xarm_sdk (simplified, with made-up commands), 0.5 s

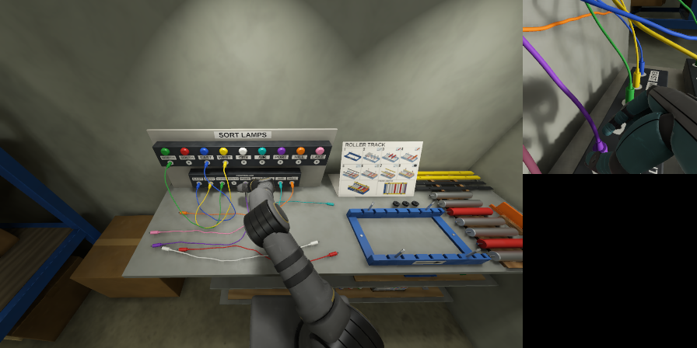R 647 246 87, 71 1 -71, 0 100 0, 13, tips 13 21 104, 13 57 105, 6 36 62. Base. Head 0 42. Camera 24 160 740, 75 0 -66, 0 -100 0
arm.set_servo_cartesian([647.4, 245.5, 86.9, 179.7, 44.9, -179.9])
arm.set_gripper_position(140)
arm.move_thumb(13.1, 21.0, 104.4)
arm.move_index(12.7, 57.4, 105.3)
arm.move_middle(5.5, 36.3, 62.0)
base.move(0.0, 0.0, 0.0)
head.move(0.1, 41.5)

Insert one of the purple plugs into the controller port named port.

arm.set_servo_cartesian([642.1, 245.4, 85.8, 179.8, 45.2, -179.6])
arm.set_gripper_position(133)
arm.move_thumb(13.0, 22.4, 104.4)
arm.move_index(12.6, 55.8, 105.2)
arm.move_middle(5.5, 36.8, 62.5)
base.move(0.1, 0.0, 0.0)
